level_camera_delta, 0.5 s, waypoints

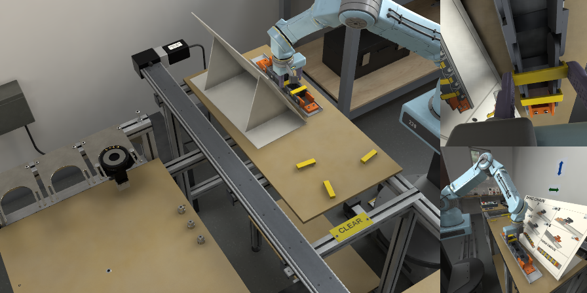R 124 1228 1434, 1 100 -1, 87 0 49, 58. Base. Camera 1272, -5 73 68, 100 7 0

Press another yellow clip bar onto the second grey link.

R500503500500500500514 B500500500
